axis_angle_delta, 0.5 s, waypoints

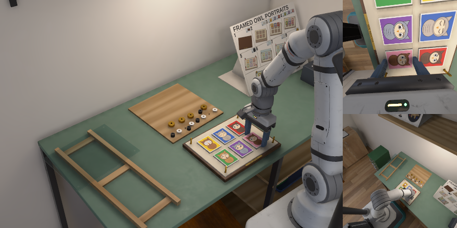R 401 -86 34, -1 1 -100, 100 5 -1, 69. Base. Camera -319 810 1032, 63 -46 -63, -58 -81 0

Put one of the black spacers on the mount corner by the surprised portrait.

position: 0.1 -0.1 0.1; rotation: 0.82 -0.58 0.00 0.5; gripper: 8.4
base: 0.0 0.0 0.0
